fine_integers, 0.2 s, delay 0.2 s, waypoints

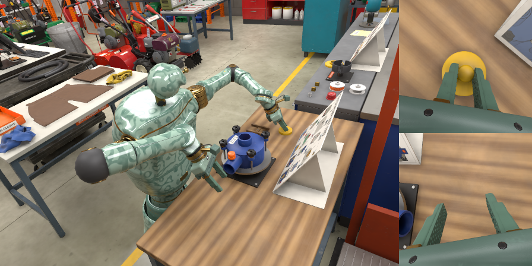R 464 -127 1020, 50 15 -85, 31 -95 1, 58. L 471 462 879, 43 25 -87, 50 -86 1, 22. Base. Camera 879 -692 1717, -53 63 -57, 81 57 -13
46379,-12736,102012,-29159,-4634,-8186,5826,47078,46242,87901,-28137,-7645,-7550,2202,0,0,0

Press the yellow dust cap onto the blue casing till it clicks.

46341,-12850,102080,-29158,-4633,-8189,5826,47114,46171,92876,-28168,-7495,-7623,52,-7,-56,1
